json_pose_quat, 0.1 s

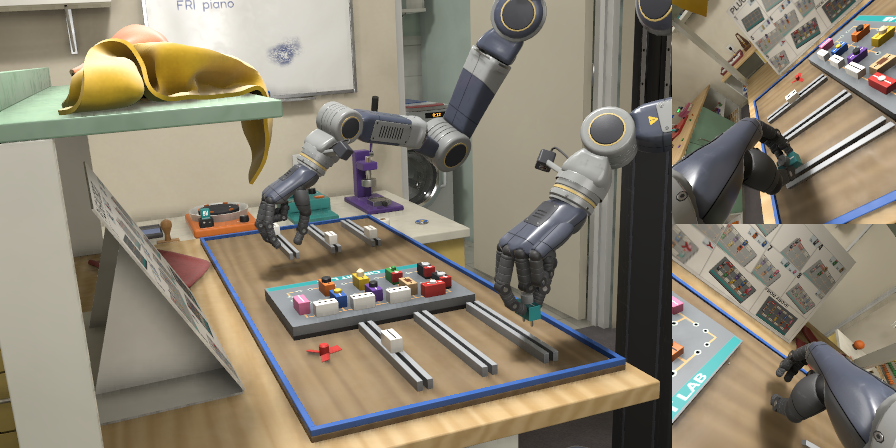R 591 -184 86, 4 0 -100, 100 0 4, 26, tips 15 26 124, 24 67 125, 6 67 125, -10 40 66, -21 39 58. L 379 275 80, -1 0 -100, -100 1 1, 13, tips 15 -33 124, 24 -61 125, 6 -61 125, -9 -40 61, -21 -39 55. Base. Camera 881 1039 424, -29 -92 -24, -95 32 -6
{"right": {"position": [0.591, -0.184, 0.086], "rotation": [0.015, 0.707, 0.706, 0.015], "gripper": 0.026, "thumb": [0.015, 0.026, 0.124], "index": [0.024, 0.067, 0.125], "middle": [0.006, 0.067, 0.125], "ring": [-0.010, 0.040, 0.066], "little": [-0.021, 0.039, 0.058]}, "left": {"position": [0.379, 0.275, 0.080], "rotation": [0.001, 0.705, -0.709, -0.003], "gripper": 0.013, "thumb": [0.015, -0.033, 0.124], "index": [0.024, -0.061, 0.125], "middle": [0.006, -0.061, 0.125], "ring": [-0.009, -0.040, 0.061], "little": [-0.021, -0.039, 0.055]}, "base": [0.000, 0.000, 0.000]}

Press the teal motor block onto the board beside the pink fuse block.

{"right": {"position": [0.582, -0.245, 0.086], "rotation": [0.010, 0.707, 0.707, 0.010], "thumb": [0.014, 0.027, 0.124], "middle": [0.006, 0.068, 0.125], "little": [-0.021, 0.039, 0.059]}, "left": {"position": [0.409, 0.240, 0.100], "rotation": [0.002, 0.705, -0.709, -0.004], "gripper": 0.000, "thumb": [0.017, -0.053, 0.116], "index": [0.022, -0.051, 0.122], "middle": [0.005, -0.052, 0.121], "ring": [-0.010, -0.041, 0.058], "little": [-0.021, -0.039, 0.053]}}
